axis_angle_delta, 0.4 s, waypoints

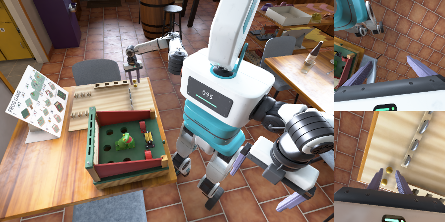R -3 -700 54, 0 0 -100, 94 -33 0, 45. L 319 304 419, 0 0 -100, 0 100 0, 128. Base. Camera 647 256 939, -50 -47 -73, -70 71 2

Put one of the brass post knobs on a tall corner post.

right position: 0.0 -0.1 -3.1; rotation: -0.03 0.02 1.00 0.5
left position: 0.0 0.0 0.0
base: 0.0 0.0 0.0
